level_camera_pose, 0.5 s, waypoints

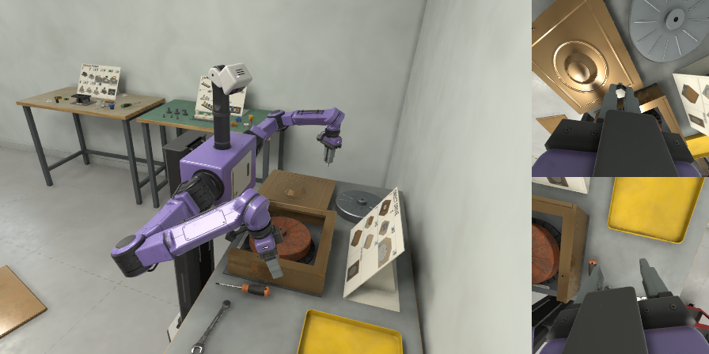R 49 676 737, 33 94 3, 11 0 -99, 65. L 321 684 1473, -1 100 1, 52 1 -85, 16. Base. Camera 941, 2 47 88, 100 -3 0
R512669434533594503511500401065 L580671618499600501552501415016 B500500500

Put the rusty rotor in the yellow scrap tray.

R528679468521598503514500401065 L616689611501600500492500400000
